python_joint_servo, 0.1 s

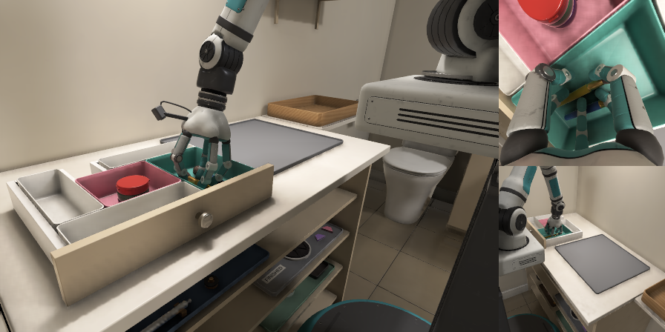R joints -36 36 117 40 22 90, 432 343 840, 0 29 -96, -1 -96 -29, 47, tips 0 -31 147, 30 -10 147, 19 26 147, -19 25 147, -30 -10 147. Torso joints 694. Base. Camera -16 703 1103, 59 -71 -38, -76 -65 4
arm.servo_j([-0.626, 0.628, 2.041, 0.698, 0.376, 1.569])
arm.gripper.move(0.047)
arm.move_thumb(0.000, -0.031, 0.147)
arm.move_index(0.030, -0.010, 0.147)
arm.move_middle(0.019, 0.026, 0.147)
arm.move_ring(-0.019, 0.025, 0.147)
arm.move_little(-0.030, -0.010, 0.147)
torso.move(0.694)
base.move(0.000, 0.000, 0.000)

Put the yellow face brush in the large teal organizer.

arm.servo_j([-0.624, 0.580, 2.051, 0.651, 0.407, 1.621])
arm.gripper.move(0.049)
arm.move_index(0.030, -0.009, 0.147)
arm.move_middle(0.020, 0.028, 0.147)
arm.move_ring(-0.018, 0.026, 0.147)
